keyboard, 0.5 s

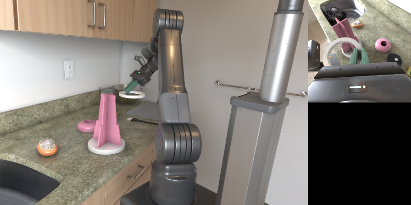R -118 233 1120, -62 65 -44, -58 0 82, 11. Base. Camera 479, 2 25 97, 100 -8 0

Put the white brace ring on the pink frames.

> a63 r25 s60 i1 q2 x11
